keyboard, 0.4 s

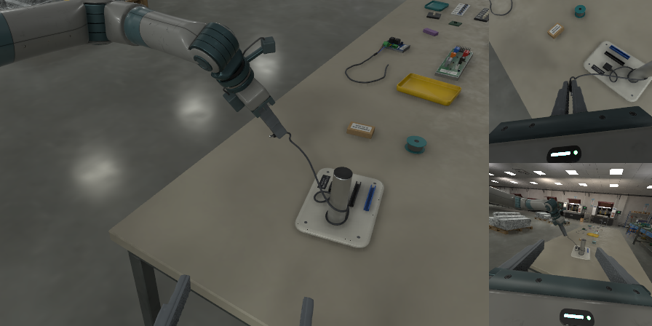R -2 430 314, 20 7 98, 98 2 -21, 128. L 73 556 854, 49 84 24, 43 0 -90, 8. Camera 1465, 0 60 80, 100 0 0

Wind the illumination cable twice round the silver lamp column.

L> d96 s14 i1 q4 l1 x8
